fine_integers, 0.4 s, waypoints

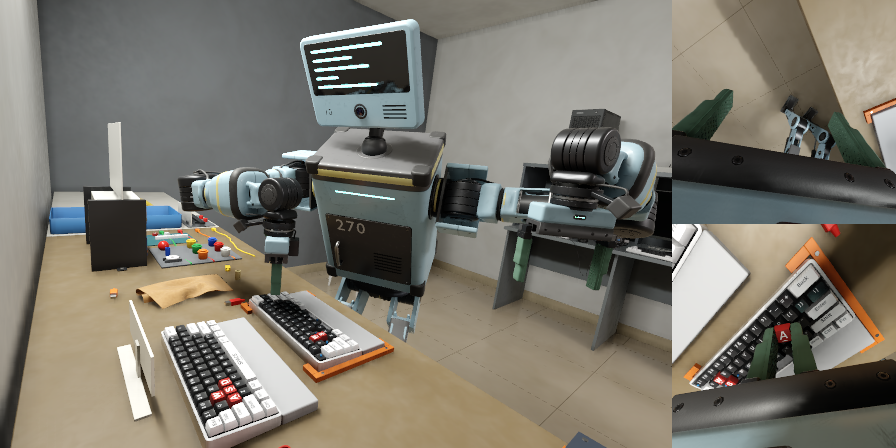R 442 -89 77, 0 1 -100, -86 -51 0, 17. L 401 432 208, 1 0 -100, 34 -94 0, 110. Base. Camera 1053 303 375, -90 -39 -20, -41 91 9
44188,-8947,7705,-27217,15544,78,1687,40106,43166,20849,-30940,-5375,-131,11000,0,0,0

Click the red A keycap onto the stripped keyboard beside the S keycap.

48565,2586,7503,-29578,10203,47,1298,40080,43153,20859,-30949,-5375,-131,11000,-3,8,0
